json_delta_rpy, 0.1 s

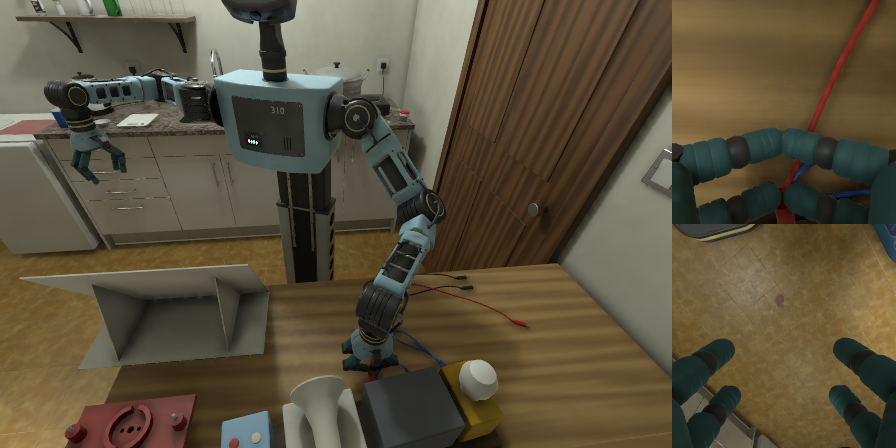R 236 -500 261, 0 -1 -100, 98 -22 0, 64, tips 19 -40 131, 19 40 131, -19 40 131, -19 -39 131. L 456 366 31, -5 -3 -100, -39 92 0, 0, tips 19 4 110, 19 -7 111, -19 -9 109, -19 8 109. Base. Camera 815 388 697, -76 -22 -61, -29 96 2

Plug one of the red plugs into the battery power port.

{"left": {"position": {"x": 3.5, "y": 2.0, "z": -0.3}}}
